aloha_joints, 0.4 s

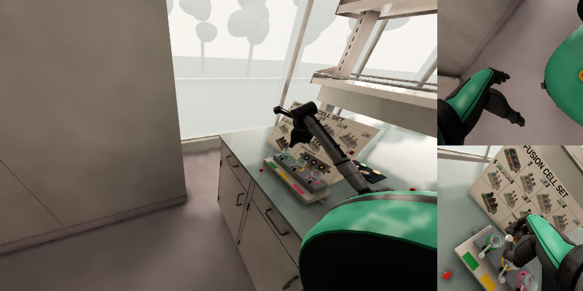R joints 13 60 21 91 22 -98 57, 407 -662 989, 1 0 -100, 20 -98 0, 6, tips 18 32 106, 18 60 108, 7 45 63, -10 43 56, -22 42 51. L joints -25 9 0 60 3 0 -4, 129 312 420, -13 16 -98, -99 7 14, 96, tips 15 12 123, 21 -106 124, 4 -106 125, -13 -107 122, -28 -104 102. Torso joints 268. Base. Head -32 28. Camera 116 -50 1343, 70 -47 -54, -53 -85 5
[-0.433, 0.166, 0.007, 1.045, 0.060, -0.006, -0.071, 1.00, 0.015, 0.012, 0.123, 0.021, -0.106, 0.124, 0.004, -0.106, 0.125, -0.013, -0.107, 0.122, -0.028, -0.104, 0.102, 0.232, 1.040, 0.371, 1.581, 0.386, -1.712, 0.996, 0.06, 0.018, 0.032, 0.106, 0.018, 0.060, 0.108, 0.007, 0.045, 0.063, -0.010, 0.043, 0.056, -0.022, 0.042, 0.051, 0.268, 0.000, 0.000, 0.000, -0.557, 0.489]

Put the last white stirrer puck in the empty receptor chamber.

[-0.432, 0.166, 0.007, 1.046, 0.060, -0.007, -0.071, 1.00, 0.015, 0.012, 0.123, 0.021, -0.106, 0.124, 0.004, -0.106, 0.125, -0.013, -0.107, 0.122, -0.028, -0.104, 0.102, 0.235, 1.040, 0.367, 1.580, 0.386, -1.712, 0.996, 0.00, 0.019, 0.036, 0.104, 0.019, 0.055, 0.105, 0.007, 0.044, 0.063, -0.010, 0.043, 0.056, -0.022, 0.042, 0.051, 0.268, 0.001, 0.000, 0.001, -0.558, 0.490]
